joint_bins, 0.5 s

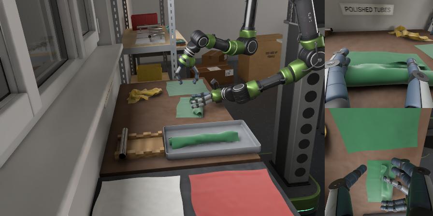R joints -27 -1 112 -18 -76 -153, 478 -59 887, 0 0 -100, -100 3 0, 56, tips 0 -37 145, 12 36 146, -12 36 147. L joints -6 -25 95 93 -43 -12, 470 100 837, 97 -15 -20, -17 -98 -8, 126, tips 0 75 146, 12 -74 146, -12 -74 146. Torso joints 656. Base. Camera 677 1422 1370, -3 -92 -39, -100 6 -7

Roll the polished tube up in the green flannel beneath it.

128 128 128 128 128 128 113 128 128 128 128 128 128 128 128 128 126 136 122 126 130 131 255 128 127 127 128 128 128 128 128 128 128 128 128 128
